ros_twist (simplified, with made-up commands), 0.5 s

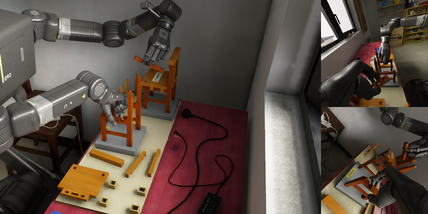R 481 -17 144, 25 1 -97, 0 100 1, 27, tips 15 25 125, 23 68 126, 6 67 125, -10 41 65, -22 39 59. L 518 207 267, -38 -25 -89, -36 92 -11, 13, tips 14 -26 125, 24 -53 124, 5 -53 124, -10 -42 57, -20 -35 60. Base. Camera 830 -885 841, -18 80 -57, 97 25 5

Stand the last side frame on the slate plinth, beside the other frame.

right_twist: {linear: {x: -0.018, y: 0.000, z: 0.050}, angular: {x: 0.00, y: 0.00, z: -0.03}}
right_gripper: {position: 0.025}
right_thumb: {thumb_x: 0.000, thumb_y: 0.002, thumb_z: 0.000}
right_index: {index_x: 0.000, index_y: -0.002, index_z: -0.002}
right_middle: {middle_x: 0.000, middle_y: -0.002, middle_z: 0.000}
right_ring: {ring_x: 0.000, ring_y: 0.000, ring_z: 0.000}
right_little: {little_x: 0.000, little_y: 0.000, little_z: 0.000}
left_twist: {linear: {x: 0.000, y: 0.000, z: 0.000}, angular: {x: 0.00, y: 0.00, z: 0.00}}
left_gripper: {position: 0.000}
left_thumb: {thumb_x: 0.000, thumb_y: 0.000, thumb_z: 0.000}
left_index: {index_x: 0.000, index_y: 0.000, index_z: 0.000}
left_middle: {middle_x: 0.000, middle_y: 0.000, middle_z: 0.000}
left_ring: {ring_x: 0.000, ring_y: 0.000, ring_z: 0.000}
left_little: {little_x: 0.000, little_y: 0.000, little_z: 0.000}
cmd_vel: {linear: {x: 0.000, y: 0.000}, angular: {z: 0.000}}
